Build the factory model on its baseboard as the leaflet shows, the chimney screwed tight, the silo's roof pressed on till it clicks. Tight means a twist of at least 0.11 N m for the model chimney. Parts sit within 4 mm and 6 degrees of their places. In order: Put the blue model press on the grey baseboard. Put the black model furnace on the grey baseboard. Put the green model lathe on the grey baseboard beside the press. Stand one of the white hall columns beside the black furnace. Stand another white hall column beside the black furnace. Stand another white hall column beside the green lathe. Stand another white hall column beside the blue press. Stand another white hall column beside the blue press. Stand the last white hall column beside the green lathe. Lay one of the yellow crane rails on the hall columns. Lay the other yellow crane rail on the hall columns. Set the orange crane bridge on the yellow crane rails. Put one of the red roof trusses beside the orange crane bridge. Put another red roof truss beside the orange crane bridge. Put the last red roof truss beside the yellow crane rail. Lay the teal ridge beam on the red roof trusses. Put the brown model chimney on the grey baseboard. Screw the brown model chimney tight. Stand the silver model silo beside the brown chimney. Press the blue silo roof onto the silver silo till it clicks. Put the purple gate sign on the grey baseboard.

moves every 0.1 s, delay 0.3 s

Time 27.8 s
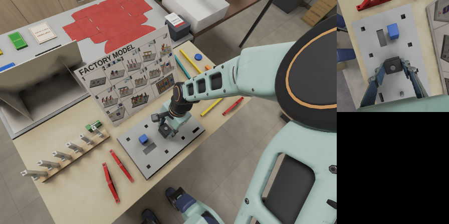C567 R518670301487599490437500577052e545524269

R500506500
hold
hold
hold
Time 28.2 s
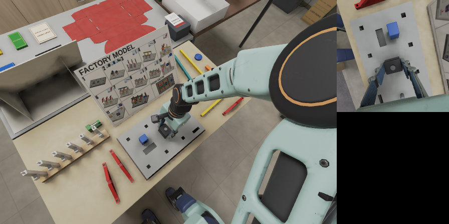C567 R518672301487599490437500577052e544526270

hold
hold
R500501500500500500514
R500501500500500500511
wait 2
R500494500
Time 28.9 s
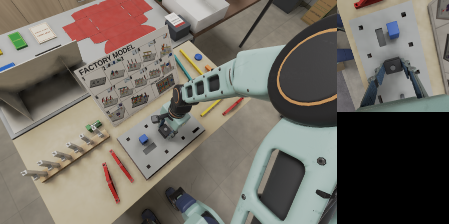C567 R518673301487599490437499577056e545527270

R500484500
R499468500
R497451501500501500500
R490442501499505499515
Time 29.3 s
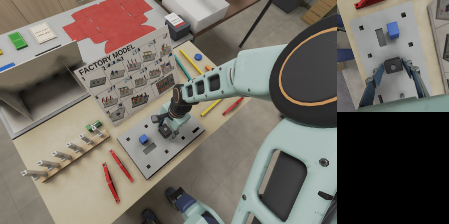C567 R518671301487599490437500577063e545526270

R479442501499510498500
R464452502498517497500
R450465503498525496500
R442480504498530495500
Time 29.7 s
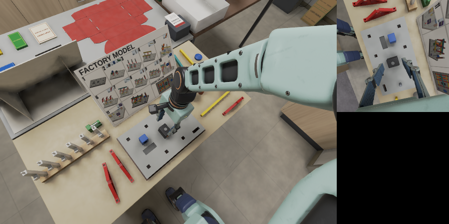C567 R515650301488599491441500581066e543514259

R437491505498533495500
R435498504499533495500
R436500504499533495500
R436500504500533496500
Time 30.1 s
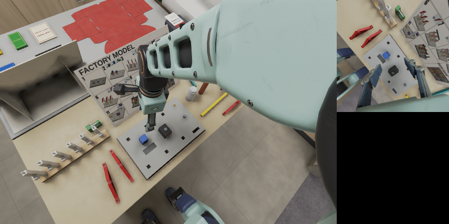C567 R493637303491599493476505597078e528505251

R436501504501534496500
R439506504501533496500
R441514504502531497500
R451526503502526498500
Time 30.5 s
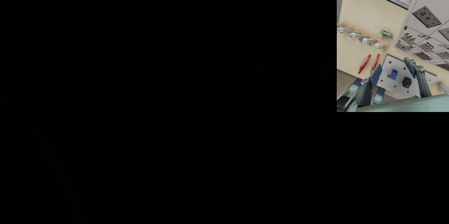C567 R465637304496600496526505596078e508509253

R462538502502521499500
R475547502502514499500
R486551502501508500500
R494546501501504501500
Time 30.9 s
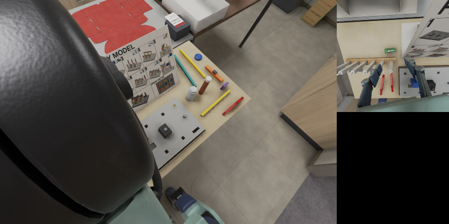C567 R442645306500600499565501576078e488518254

R499535501
R501522501
hold
R501501500
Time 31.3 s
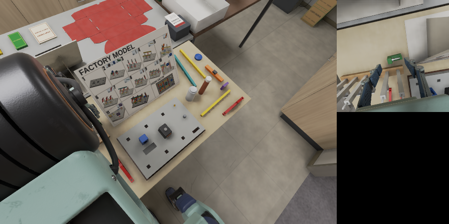C567 R436665306501600500573500569078e477533259

hold
hold
hold
R503509503500501500494
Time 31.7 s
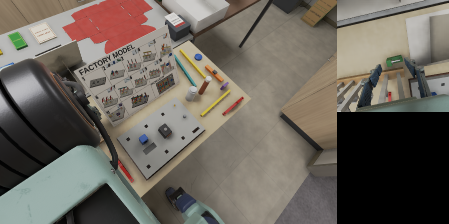C567 R436669306500600500573500569078e476536260

R505518505
R504523504500501500500
R500521501
R500513499
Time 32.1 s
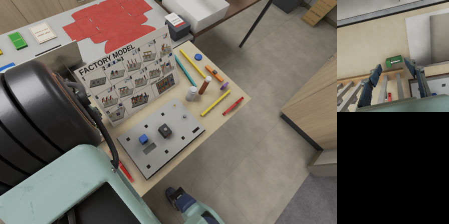C567 R437671307500600500573500568075e476537261

hold
R500500500
R500500500500500500460
R500500500500500500460
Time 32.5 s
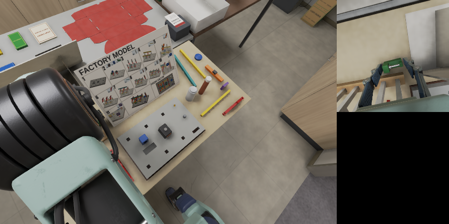C567 R437678308500600500574500568072e475543263

R500500500500500500460
R500500500500500500460
R500500500500500500490
R500500500500500500490
